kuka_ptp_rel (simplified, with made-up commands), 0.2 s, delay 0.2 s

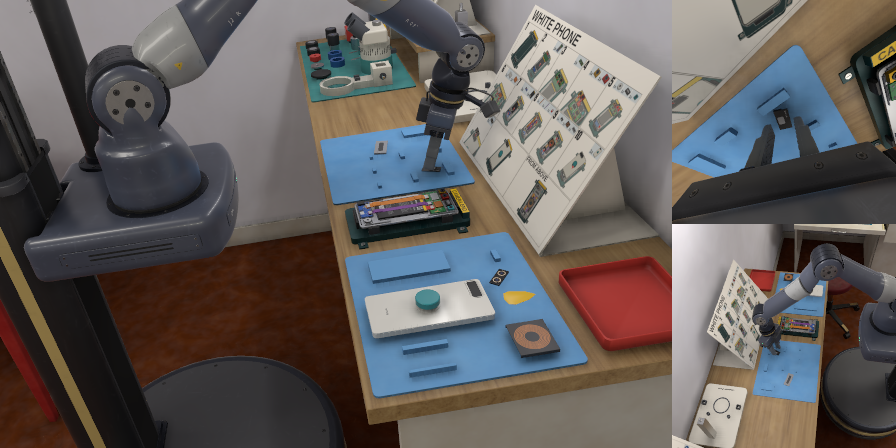R joints -14 64 66 10 62 29, 544 160 31, -23 10 -97, -35 -94 -1, 30. Torso joints 505. Base. Camera 316 -914 593, 2 85 -53, 99 -10 -12

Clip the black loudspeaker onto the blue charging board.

PTP_REL {A1 0.02, A2 0.42, A3 -0.12, A4 0.03, A5 -0.26, A6 0.15}
GRIP(26.0)
